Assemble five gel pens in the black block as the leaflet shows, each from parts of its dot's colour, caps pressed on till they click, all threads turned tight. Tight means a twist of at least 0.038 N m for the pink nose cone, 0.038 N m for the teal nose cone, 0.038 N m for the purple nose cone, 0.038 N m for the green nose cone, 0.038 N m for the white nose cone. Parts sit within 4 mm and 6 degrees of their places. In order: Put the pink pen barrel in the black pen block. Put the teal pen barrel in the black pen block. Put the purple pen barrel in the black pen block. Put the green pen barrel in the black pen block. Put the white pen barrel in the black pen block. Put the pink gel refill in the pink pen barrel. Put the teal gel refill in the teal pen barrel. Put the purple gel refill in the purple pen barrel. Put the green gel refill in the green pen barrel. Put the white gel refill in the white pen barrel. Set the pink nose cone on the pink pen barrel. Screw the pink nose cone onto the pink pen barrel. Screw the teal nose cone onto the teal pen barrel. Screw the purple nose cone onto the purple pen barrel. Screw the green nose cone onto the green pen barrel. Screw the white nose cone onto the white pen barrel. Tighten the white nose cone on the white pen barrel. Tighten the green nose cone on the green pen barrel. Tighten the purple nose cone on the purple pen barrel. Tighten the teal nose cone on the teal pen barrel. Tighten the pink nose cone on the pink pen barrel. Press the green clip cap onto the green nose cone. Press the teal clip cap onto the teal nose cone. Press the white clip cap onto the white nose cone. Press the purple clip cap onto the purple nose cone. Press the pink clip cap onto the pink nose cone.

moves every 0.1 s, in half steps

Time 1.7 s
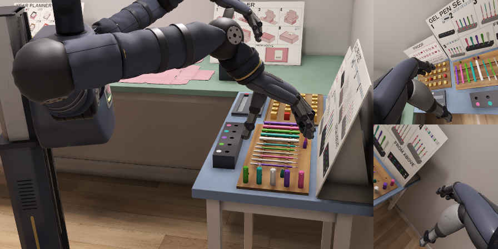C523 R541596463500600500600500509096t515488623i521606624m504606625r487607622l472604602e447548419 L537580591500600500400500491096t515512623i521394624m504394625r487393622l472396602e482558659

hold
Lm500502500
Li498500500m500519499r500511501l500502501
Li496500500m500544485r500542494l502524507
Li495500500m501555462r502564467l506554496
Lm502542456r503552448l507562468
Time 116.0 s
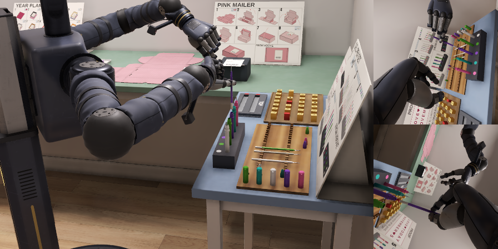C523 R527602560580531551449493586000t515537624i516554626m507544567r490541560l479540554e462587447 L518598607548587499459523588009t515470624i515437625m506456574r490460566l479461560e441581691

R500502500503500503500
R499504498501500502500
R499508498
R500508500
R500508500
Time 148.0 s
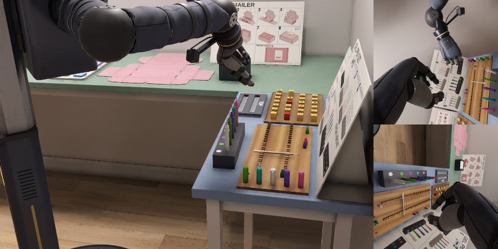C523 R536593532559581502468521592004t515533624i516561625m506543574r490540566l479539560e466542448 L509553574548587500459523588009t515470624i515437625m506456574r490460566l479461560e457529672

R543512525486532509500e569508529
R543510532494536506500e568514531
R542512536500540506500e564522533
R542510541506542504500e559530535 L499500498e502502499
R538512544510544505500e552540535 Le501500497
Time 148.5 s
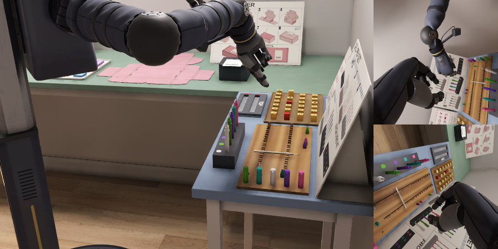C523 R548596540550585481501521598004t515533624i516561625m506543574r490540566l479539560e484546457 L509553573548588500459523588009t515470624i515437625m506456574r490460566l479461560e457530672

R535514545517544505500e544550536
R536514543520546504500e538552536
R532514538522548503500e528556531
R531514534527548503500e518558528
R526516527527548505500e512560528
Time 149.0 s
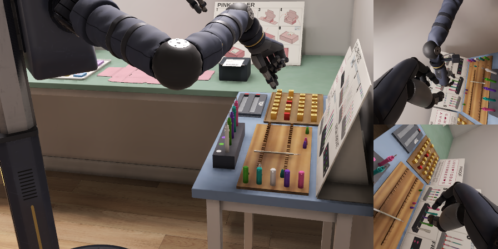C523 R557601551536591481544502590004t515533624i516561625m506543574r490540566l479539560e494561467 L509553573548587500459523588009t515470624i515437625m506456574r490460566l479461560e457529672

R526516521527546505500e507556525
R524518515527544503500e502552523
R522516507525542504500e496550518
R518516504523538505500e493546515
R515516501520532504500e493538515
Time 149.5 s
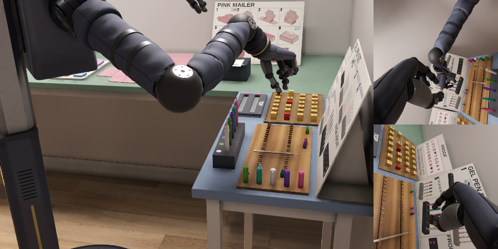C523 R562606554525596491575486564004t515533624i516561625m506543574r490540566l479539560e494576473 L509553573548588500459523588009t515470624i515437625m506456574r490460566l479461560e457529672

R512514498518528502500e491532511
R509510497513522502500e493524509 L499500503
R508508497509516501500e496518508
R504504499504510501500e498510505
R500502500503504501500
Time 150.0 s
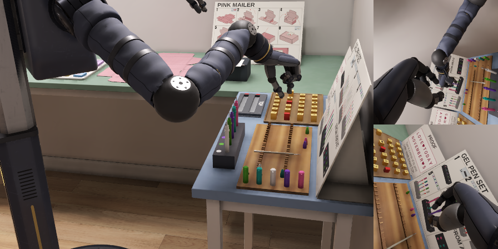C523 R564608554523597497585482550004t515533624i516561625m506543574r490540566l479539560e492582475 L509553574548587500459523588009t515470624i515437625m506456574r490460566l479461560e457529672

hold
hold
R510510503501506504500 L501512504501500496500
R520522508501510508500 L502528512499500492500
R532544512501512510500 L505550521499500490500
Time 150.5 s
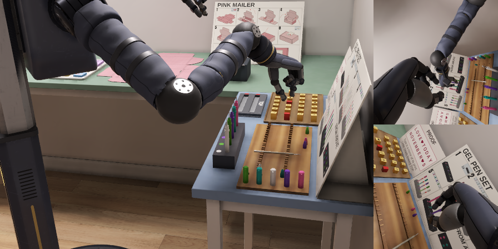C523 R567612555518598497588485545004t515533624i516561625m506543574r490540566l479539560e494584478 L509557575552585499460525588009t515470624i515437625m506456574r490460566l479461560e457532674

R542564517502512512500 L508568529500502487500
R549580519504512511500 L510580535501502489500
R551586518503512509500t500497500i499503500 L509586537499500490500
R545584514503512508500 L508590535499500490500
R538572512503512508500 L508590535501500489500
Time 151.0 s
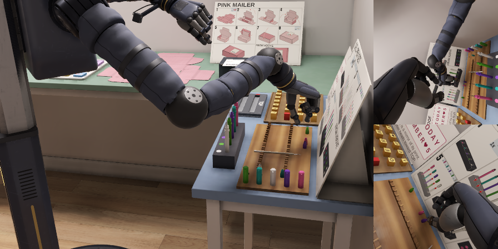C523 R580634559507600498594494534007t515531624i515563625m506543575r490540566l479539560e497593492 L512580585560580499463529588009t515470624i515437625m506456574r490460566l479461560e451551682

R526554508505510509500 L511590537501500489500e464574523
R515536506505510507500 L511590537501500489500e459570523
R508522504 L509590537500500487500e455572518
R503516501500502500500 L509590537500500487500
R499512498 L511590537499500490500
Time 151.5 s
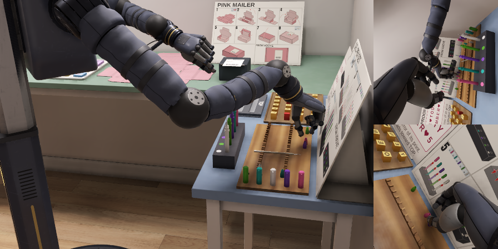C523 R582642560503600500596497529008t515530624i515563625m506543575r490540566l479539560e498596499 L515605595569573499466533588009t515470624i515437625m506456574r490460566l479461560e439571688

R500508500 L512586534499500490500
R500504500 L510574530501500489500
L509560525501500489500
L507542514499500490500
L507526508499500490500
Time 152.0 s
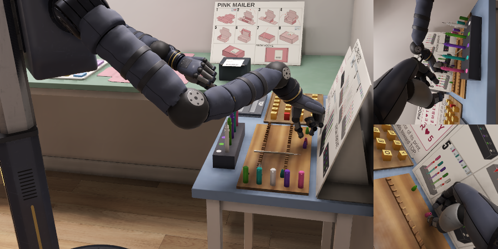C523 R582643560503600500596497529008t515530624i515563625m506543575r490540566l479539560e498597499 L518621601575566498470537588009t515470624i515437625m506456574r490460566l479461560e428587687

L506512504500500494500
R499500498 L503504501
hold
hold
hold
Re509484490
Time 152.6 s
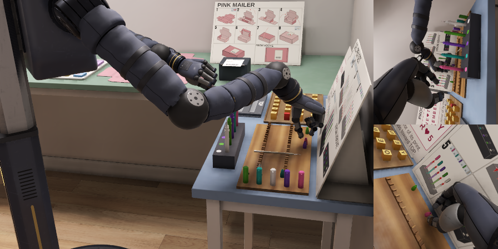C523 R582643560503600500596497529008t515530624i515563625m506543575r490540566l479539560e498597499 L519622602577564498471537588009t515470624i515437625m506456574r490460566l479461560e426589686

Re517468481
Re519464481
R500500500e519466483
Re518466485
Re513472489
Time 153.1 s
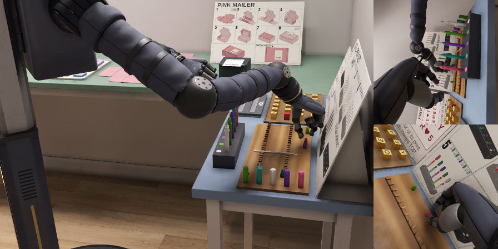C523 R582643560503600500596497529008t515530624i515563625m506543575r490540566l479539560e503588494 L519622602577564498471537588009t515470624i515437625m506456574r490460566l479461560e426589686

hold
hold
R499510498503500501500
R499518498
R498522501
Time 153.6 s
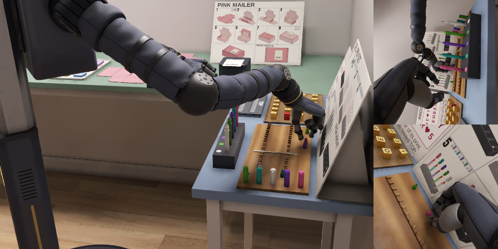C523 R582645560502600501596497528008t515530624i515563625m506543575r490540566l479539560e503587494 L519622602577564498471537588009t515470624i515437625m506456574r490460566l479461560e426589686

R499522503
R499518503
R500510500
hold
R500502500
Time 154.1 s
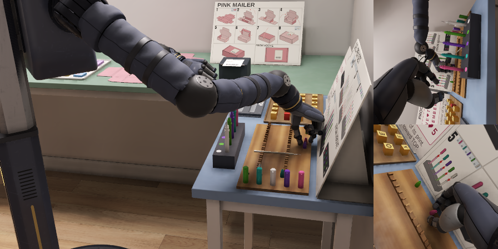C523 R582649560502600501596497529008t515530624i515563625m506543575r490540566l479539560e503588495 L519622602577564498471537588009t515470624i515437625m506456574r490460566l479461560e426589686

Rt500505500i501497500
Rt500506500i501496500
Rt500506500
Rt500506499i500496500
Rt500506499i500496500
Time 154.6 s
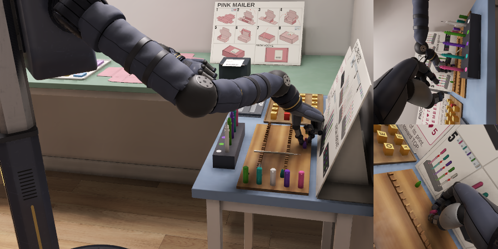C523 R582649560502600501596497528001t515535625i516559625m506543574r490540566l479539560e503588495 L519622602577564498471537588009t515470624i515437625m506456574r490460566l479461560e426589686

Ri500496500
Rt500503499i500498499
Rt501507498i501494498m500500497r500500498l500500498
Rt501508497i501492497r500500497l501500497
Rt501509497m500500497
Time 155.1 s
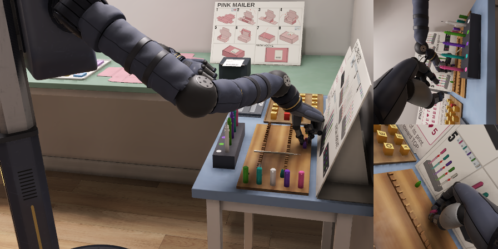C523 R582649560502600501596497528000t515537624i516558625m506544572r490540564l479539558e503588495 L519622602577564498471537588009t515470624i515437625m506456574r490460566l479461560e426589686

Rm500500497r500500497l501501497
Rm500500497r500500497
R499500498m500500497l500500498
Rm500500497r500500497l500500498
R501498497500498500500
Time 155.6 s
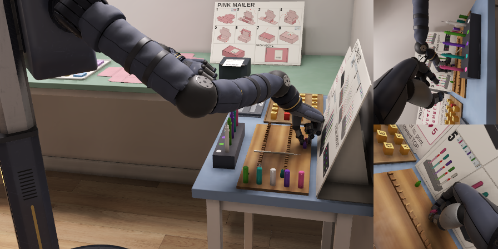C523 R582649560502600501596497529000t515537624i516558625m506544568r490540560l479540554e502588495 L519622602577564498471537588009t515470624i515437625m506456574r490460566l479461560e426589686

R500488500500480500500m500500497r500501497l500501498
R494472502500460500500
R478454510502452499500i501492497m500500497l500501498
R460444518502452499500m500500497r499501499
R443440526500452500500
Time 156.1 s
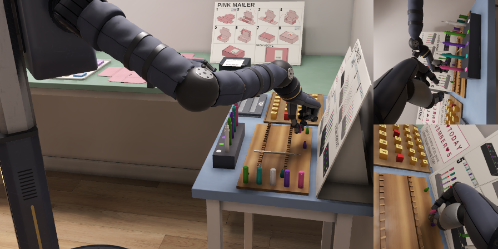C523 R576638563502600502578497562000t515537624i516558625m506544564r490541557l478541552e503582489 L519622602577564498471537588009t515470624i515437625m506456574r490460566l479461560e426589686

R433440532500452500500
R427442534500452500500m500501499r500501499
R425444534501450502500
R424446533501450502500
R424448533503452501500
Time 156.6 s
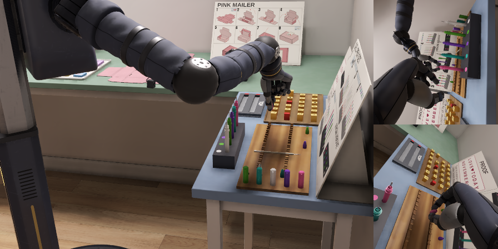C523 R556623572502600503542496591000t515537624i516558625m507545562r490542556l478541551e502575482 L519622602577564498471537588009t515470624i515437625m506456574r490460566l479461560e426589686

R421450536503452501500e504482494
R421452536501452502500e510484505
R427458534499450503500
R436464530501450502500
R453476523501452502500
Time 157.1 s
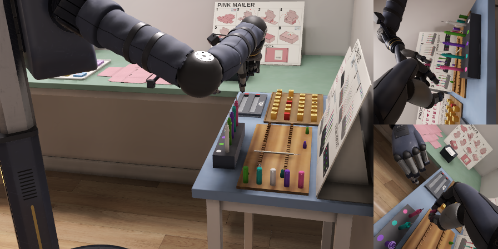C523 R537612580500600504497496600000t515537624i516558625m507545562r490542556l478541551e505572484 L519622602577564498471537588009t515470624i515437625m506456574r490460566l479461560e426589686

R471488514500456500500
R486502509500472500500
R495512504501490502500
R498514501
R500510500
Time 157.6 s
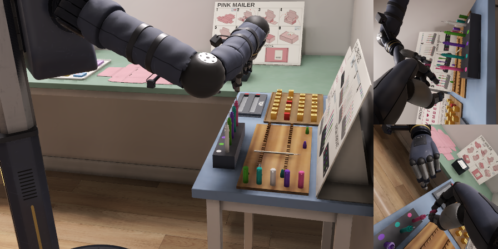C523 R534613582499600504480495598000t515537624i516558625m507545562r490542556l478541551e506574487 L519622602577564498471537588009t515470624i515437625m506456574r490460566l479461560e426589686

hold
hold
hold
R499502498503500501500t501511496i502489496
R499504496503500503500t500512496i502488496
R499512496503500503500
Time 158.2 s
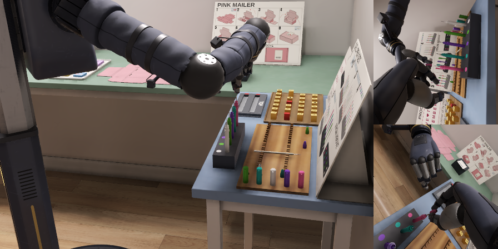C523 R534614582498600506480494598000t515537624i516557625m507545562r490542556l478541551e506574487 L519622602577564498471537588009t515470624i515437625m506456574r490460566l479461560e426589686

R499518498r500501499
R500524500
R500526500
R500522500t503512497
R500514500
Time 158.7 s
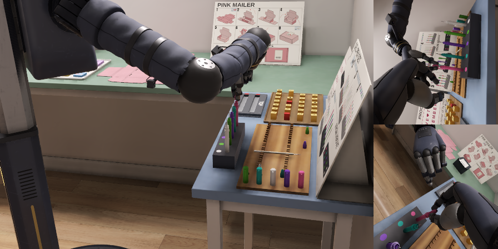C523 R534620581497600506480493598000t514537624i516557625m507545562r490543556l478541551e505577487 L519622602577564498471537588009t515470624i515437625m506456574r490460566l479461560e426589686

R500510500
R498508501
R498506501
R499506498500504500500
R500506500500524500500
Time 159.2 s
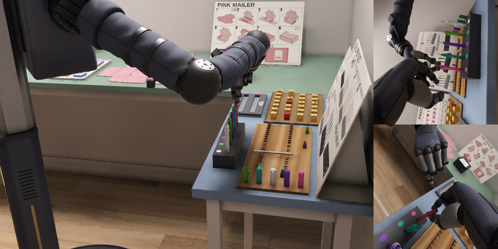C523 R534621582497600507481493598000t514538624i516558625m507545562r490543556l478541551e504577487 L519622602577564498471537588009t515470624i515437625m506456574r490460566l479461560e426589686

R500506500498546501500
R497506499498562501500
R496506499500574500500
R496506499500578500500
R498506501500580500500
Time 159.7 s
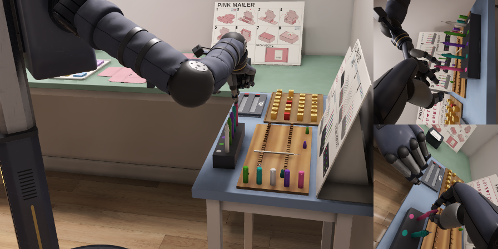C523 R534622582501600507539493592000t513538624i516557625m507545562r490543556l478541551e500576480 L519622602577564498471537588009t515470624i515437625m506456574r490460566l479461560e426589686

R501506502500586500500t505512496e488546519
R500506500500592500500
R500504500500596500500
R501500502499598498500t500509497
R501498502499600498500
